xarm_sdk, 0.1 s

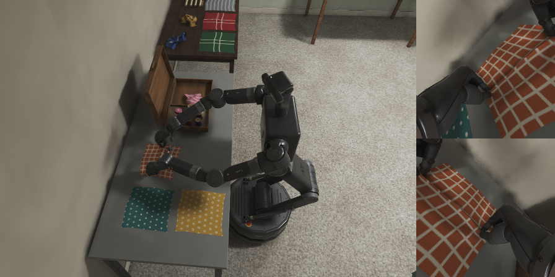R 692 -76 815, -1 0 -100, 99 15 -1, 0, tips 14 38 125, 17 50 125, 6 44 64, -10 41 58, -21 41 52. L 700 134 816, 0 0 -100, -98 22 1, 0, tips 15 -41 125, 17 -54 126, 7 -44 65, -9 -41 58, -21 -40 52. Base. Camera 285 1045 2336, 6 -62 -78, -100 -7 -2
right.set_servo_cartesian([692.4, -76.5, 815.4, -179.5, -0.3, 98.9])
right.set_gripper_position(0)
right.move_thumb(14.5, 37.9, 125.1)
right.move_index(16.8, 50.1, 125.2)
right.move_middle(6.5, 43.8, 64.2)
right.move_ring(-9.6, 40.5, 57.7)
right.move_little(-21.3, 40.6, 51.9)
left.set_servo_cartesian([700.4, 133.5, 815.6, 179.7, 0.2, -102.5])
left.set_gripper_position(0)
left.move_thumb(15.2, -40.8, 125.1)
left.move_index(16.6, -53.5, 126.2)
left.move_middle(6.6, -44.1, 64.9)
left.move_ring(-9.5, -40.7, 57.8)
left.move_little(-21.1, -39.6, 52.4)
base.move(0.0, 0.0, 0.0)

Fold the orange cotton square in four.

right.set_servo_cartesian([691.8, -77.3, 813.9, -179.4, -0.2, 98.9])
right.move_thumb(19.1, 69.3, 110.5)
right.move_index(23.1, 21.1, 109.6)
right.move_middle(6.5, 44.8, 63.1)
right.move_ring(-10.4, 41.3, 57.0)
right.move_little(-21.3, 41.4, 51.4)
left.set_servo_cartesian([699.7, 134.8, 814.0, 179.4, 0.2, -102.5])
left.move_thumb(18.8, -71.5, 110.4)
left.move_index(23.0, -22.8, 110.5)
left.move_middle(6.6, -45.1, 62.9)
left.move_ring(-10.5, -41.7, 56.8)
left.move_little(-20.9, -40.3, 51.7)
base.move(-0.1, 0.0, 0.0)
